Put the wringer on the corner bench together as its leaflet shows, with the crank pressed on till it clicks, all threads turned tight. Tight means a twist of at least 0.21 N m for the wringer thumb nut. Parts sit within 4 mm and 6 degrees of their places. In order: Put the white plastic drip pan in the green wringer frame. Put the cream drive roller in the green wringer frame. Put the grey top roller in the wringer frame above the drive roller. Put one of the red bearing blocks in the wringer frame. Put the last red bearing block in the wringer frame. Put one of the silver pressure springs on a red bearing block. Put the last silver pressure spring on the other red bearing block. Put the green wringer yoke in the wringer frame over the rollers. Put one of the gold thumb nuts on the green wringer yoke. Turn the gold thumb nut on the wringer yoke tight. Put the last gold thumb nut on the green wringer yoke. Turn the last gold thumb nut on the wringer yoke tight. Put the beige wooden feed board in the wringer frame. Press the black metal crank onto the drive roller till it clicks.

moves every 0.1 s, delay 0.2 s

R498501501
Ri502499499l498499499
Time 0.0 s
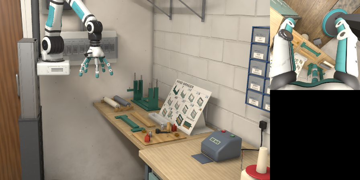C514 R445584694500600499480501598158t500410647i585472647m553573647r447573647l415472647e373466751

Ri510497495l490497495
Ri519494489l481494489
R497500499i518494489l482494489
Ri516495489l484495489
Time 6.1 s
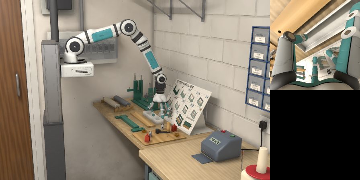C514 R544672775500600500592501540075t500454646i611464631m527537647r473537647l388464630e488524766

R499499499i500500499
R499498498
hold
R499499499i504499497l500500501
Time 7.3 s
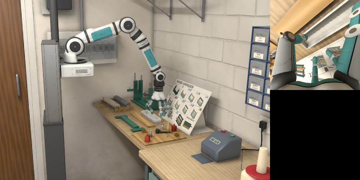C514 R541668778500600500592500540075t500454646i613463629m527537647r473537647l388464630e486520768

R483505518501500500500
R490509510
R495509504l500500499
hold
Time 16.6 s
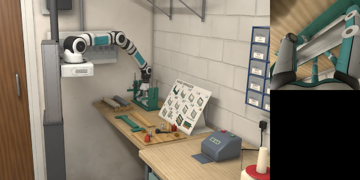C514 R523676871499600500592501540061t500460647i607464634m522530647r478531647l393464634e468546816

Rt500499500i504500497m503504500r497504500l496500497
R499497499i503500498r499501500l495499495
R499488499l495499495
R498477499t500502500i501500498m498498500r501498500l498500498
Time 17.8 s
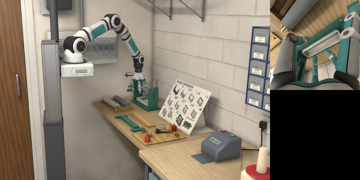C514 R505653865500600500591500542060t500464646i609465632m523531646r477532646l390464632e460517813

R451497482500498500500
R450498483i504498496l497499497
R450501485499499500500
R451505486499498500500
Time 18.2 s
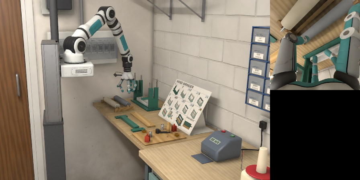C514 R483651857500600500590500544064t500460646i610465632m523532647r477532646l389464631e451504812

R456512491i502499498
R463518497
R473521502
R482521505500499501500
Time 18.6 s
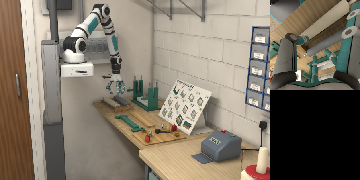C514 R463656853501600500589500546064t500460646i613463629m523532647r477532646l389464631e442500815

R489517507
R494513506
R497507503501500500500
hold
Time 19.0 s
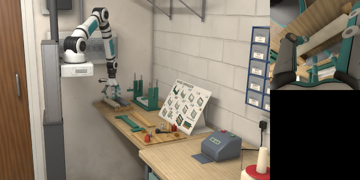C514 R456664856500600499589500546064t500460646i613463629m523532647r477532646l389464631e439506821

hold
hold
hold
R500507498
R500515498
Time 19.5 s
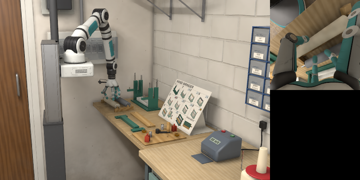C514 R456666856500600500589500546064t500460646i613463629m523532647r477532646l389464631e439508822

R500518499
R500518499
R500514499
R499510498
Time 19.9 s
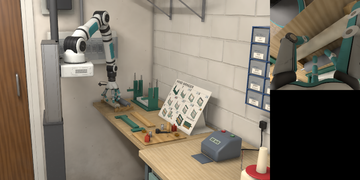C514 R456671856500600500589500546064t500460646i613463629m523532647r477532646l389464631e440513824

hold
hold
hold
Rt500503500m498497500r502497500l499500498
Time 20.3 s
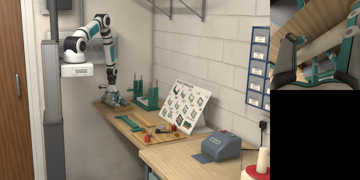C514 R456676856500600500589500546064t500460646i613463629m523532647r477532646l389464631e441517826

Rt500505500m497496500r503496500
Rm497496500
Rt500504500m497496500r503496500l497499497
Rt500504500m497496500r503496500
Rt500504500m497496500
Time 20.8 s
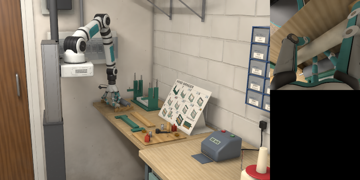C514 R456676856500600500589500546056t500464646i613463629m521529647r479529646l391465633e441517826

Rt500504500m497496500r503496500
Rt500504500m499498500r503496500
Rt500501500r500499500
R499500499t500510496i498501502m494492496r505493497l498499498
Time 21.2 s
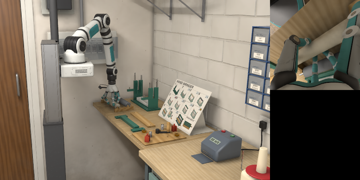C514 R456676856500600500589500546047t500468647i613463629m518525647r482525647l390465632e441517826

Rt500520490i495502504m489484491r510486492l501500501
Rt500526485i493502506m485479487r514480488l504501503
R500497499t500525486i494502505m487480488l506502505
R500492499t500525486i494502505l506502505
R499486499i494502505m488480489r512481489l506502505
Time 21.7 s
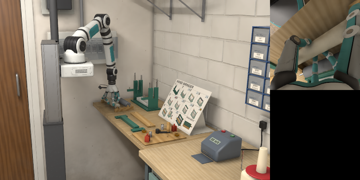C514 R456676856500600500589500546042t500470646i609465633m516524646r483524646l392465634e441517826

R499480499i494502504
R499478499i494502504r511481489
R500481499i495502503
R500488499i494502504
